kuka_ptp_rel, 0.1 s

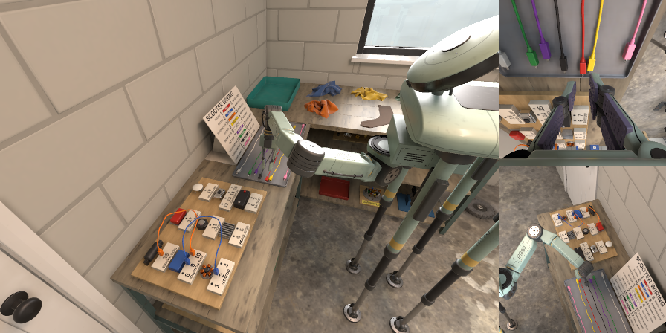R joints -44 113 89 108 76 102 26, 679 -22 88, 0 34 -94, -100 -1 0, 20. Torso joints 582. Base. Camera 439 808 812, 28 -71 -64, -94 -33 -5

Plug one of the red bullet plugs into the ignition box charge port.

PTP_REL {A1 0.27, A2 -0.13, A3 0.32, A4 0.09, A5 0.28, A6 -0.14, A7 -0.03}
